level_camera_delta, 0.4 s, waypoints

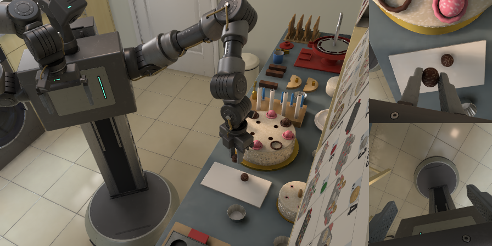R -400 557 749, 0 100 0, -98 0 -22, 110. L 89 819 731, 0 100 -1, 60 0 -80, 26. Base. Camera 1758, -7 66 75, 99 10 0

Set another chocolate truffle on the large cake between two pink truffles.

R500500500 L598462535500500500498
